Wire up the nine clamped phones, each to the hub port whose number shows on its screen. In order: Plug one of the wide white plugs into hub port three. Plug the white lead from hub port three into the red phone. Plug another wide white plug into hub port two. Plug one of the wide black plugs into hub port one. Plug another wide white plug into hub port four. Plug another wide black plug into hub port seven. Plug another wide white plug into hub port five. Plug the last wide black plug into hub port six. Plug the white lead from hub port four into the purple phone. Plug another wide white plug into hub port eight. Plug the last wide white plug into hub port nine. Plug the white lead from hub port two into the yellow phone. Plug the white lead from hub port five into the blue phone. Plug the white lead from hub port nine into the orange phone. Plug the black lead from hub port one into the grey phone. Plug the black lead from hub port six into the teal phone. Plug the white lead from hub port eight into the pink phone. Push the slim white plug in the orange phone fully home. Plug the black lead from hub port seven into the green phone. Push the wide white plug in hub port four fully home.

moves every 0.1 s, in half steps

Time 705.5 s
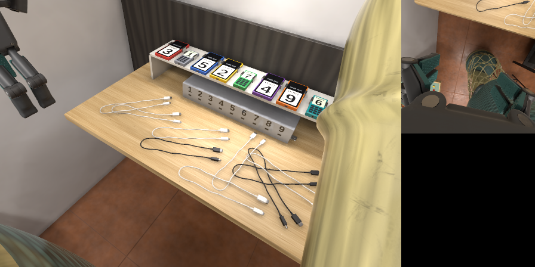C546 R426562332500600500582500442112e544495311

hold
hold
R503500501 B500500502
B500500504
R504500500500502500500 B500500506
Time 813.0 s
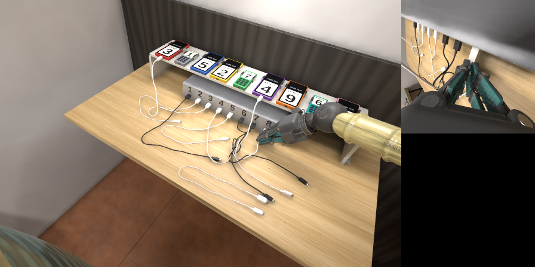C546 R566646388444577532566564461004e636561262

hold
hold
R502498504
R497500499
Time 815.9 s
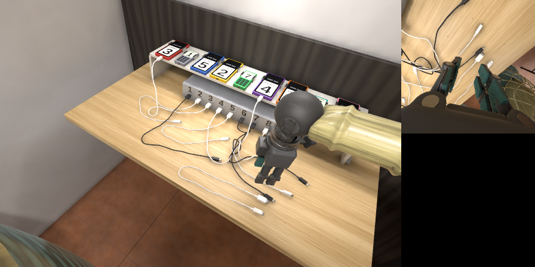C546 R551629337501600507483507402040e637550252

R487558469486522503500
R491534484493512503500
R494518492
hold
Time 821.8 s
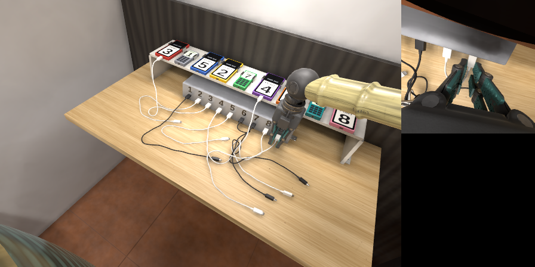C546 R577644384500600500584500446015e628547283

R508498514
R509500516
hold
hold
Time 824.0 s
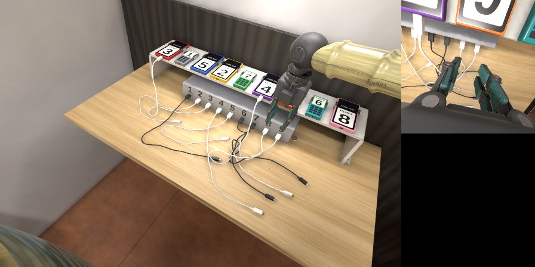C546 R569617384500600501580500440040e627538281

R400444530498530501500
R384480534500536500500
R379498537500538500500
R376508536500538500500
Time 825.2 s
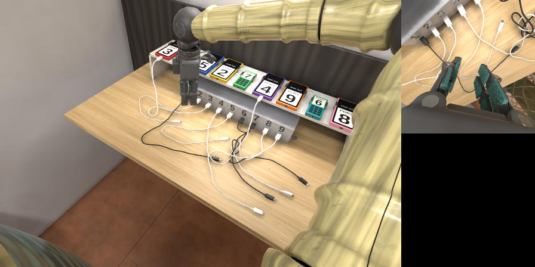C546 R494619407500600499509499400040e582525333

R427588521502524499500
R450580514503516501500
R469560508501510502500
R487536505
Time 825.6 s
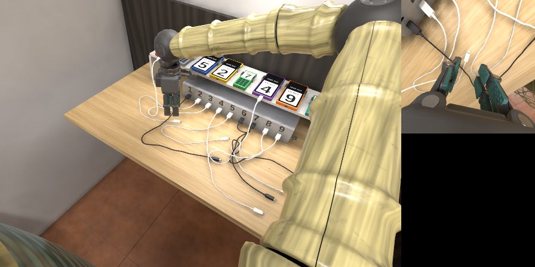C546 R482635410501600499496499400040e570532343

R494520502503502501500
hold
R499502498
hold
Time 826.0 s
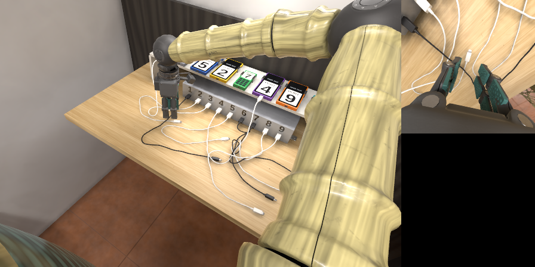C546 R481638410500600500495500400040e570534343

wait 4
R502500499
hold
R500500500
hold
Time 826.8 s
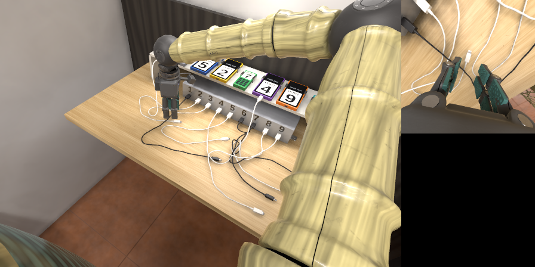C546 R482638410500600500495500400040e570534343

R498504501500500500483
R499520503
R500538506
R500548506
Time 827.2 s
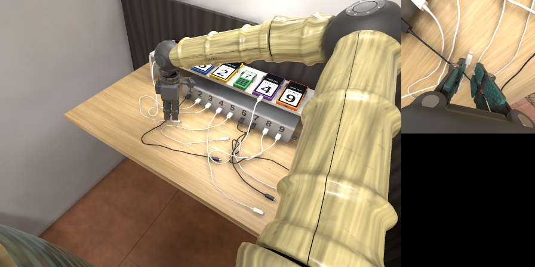C546 R482644411500600500495500400023e569536344

R500544506
R499538503500502500500
R498530501
R500516500500500500500
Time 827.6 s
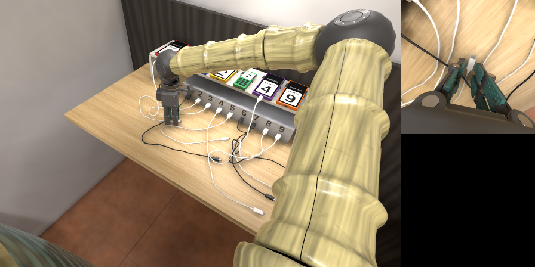C546 R482650412500600500494500400023e568541346

R499510498500500500476
hold
hold
hold
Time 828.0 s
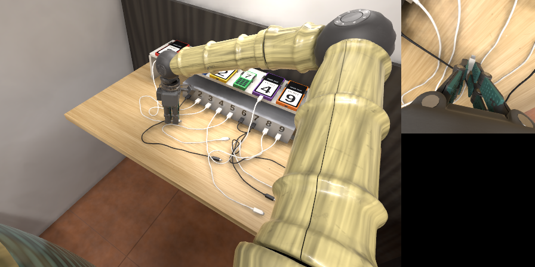C546 R482650412500600501494501400011e568541346

hold
hold
R498490496
R500466496497496499500
R507430497500490500500
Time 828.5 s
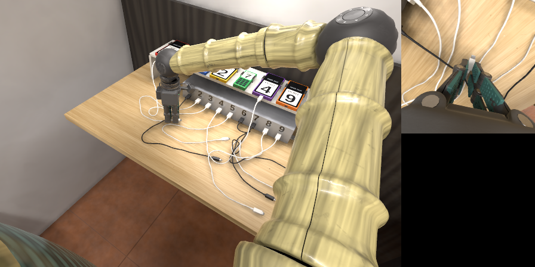C546 R482648412500600500495500400011e568539346

R515398500500484500500
R524384501500476500500e531454470
R531384502497468499500
R543390504497456499500
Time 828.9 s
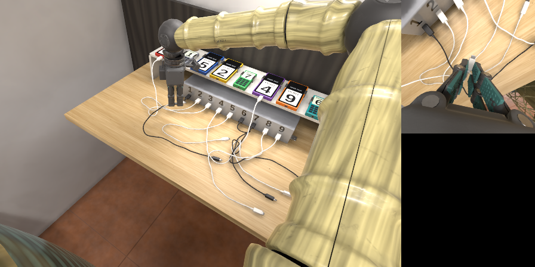C546 R487624412500600500513500401011e575529339

R555402503500444500500
R567438505500430500500
R577474508500422500500
R581504512499422498500
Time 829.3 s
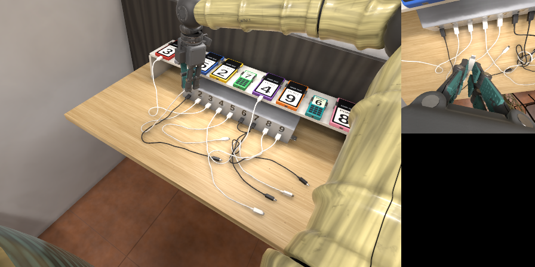C546 R501610413500600500558500419011e585527331

R577516518499428498500
R559524523499452498500
R537526528500478500500
R518520523
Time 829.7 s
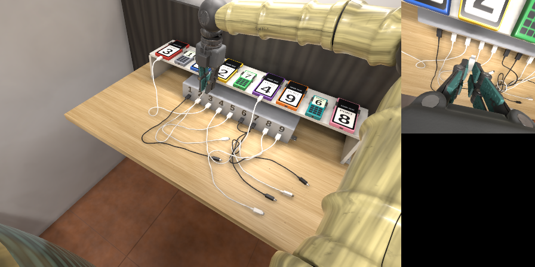C546 R514614418500600499584500445011e590532329

R508510514
hold
R500500500
hold
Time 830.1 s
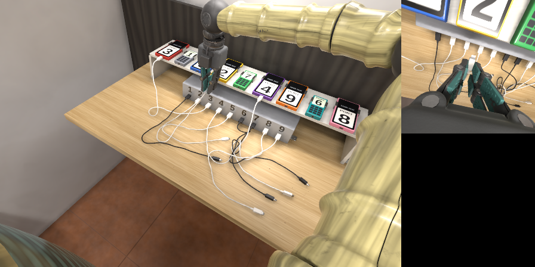C546 R515616420500600500584500446011e590533329

hold
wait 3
R498498501500498500500
hold
hold
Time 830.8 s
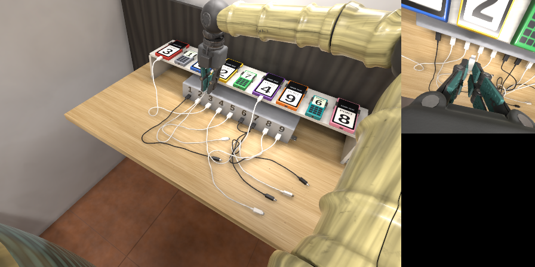C546 R515616420500600500584500446011e590533329

hold
R504500516494500500500
R509498533487500501500
R510498541486498502500
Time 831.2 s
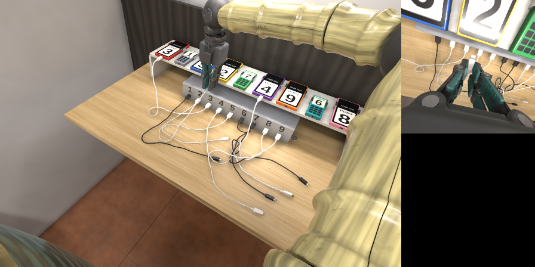C546 R517616425499600494584497447011e587535332

R513500538489498500500
R513500527
R513498521
hold
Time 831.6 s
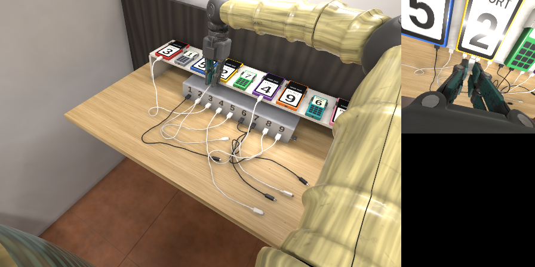C546 R519616429499599489585495447011e583537336

R503498507
hold
hold
R508500514
R511502521
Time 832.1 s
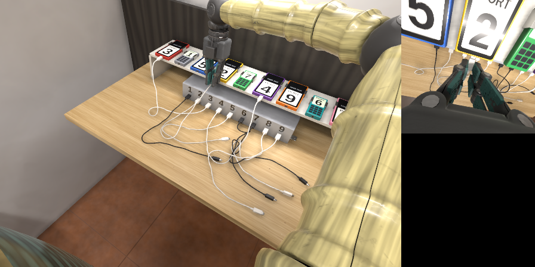C546 R519616430499599488585495447011e582537336

R512502523504500498500
hold
hold
hold
R500502506
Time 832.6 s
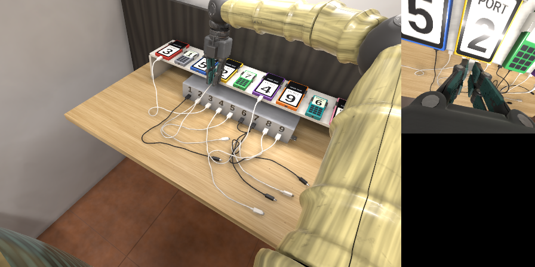C546 R520616431499599488585495447011e582537337

R496502500
R495502498
hold
hold
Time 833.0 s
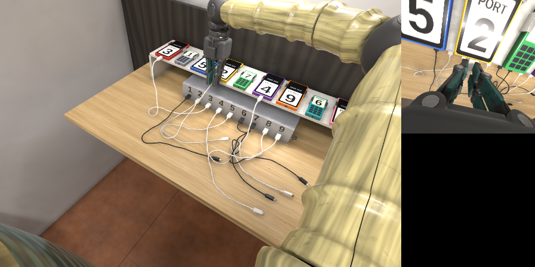C546 R520616431500600490585495447011e583537336

R496500500501500502516
hold
hold
hold
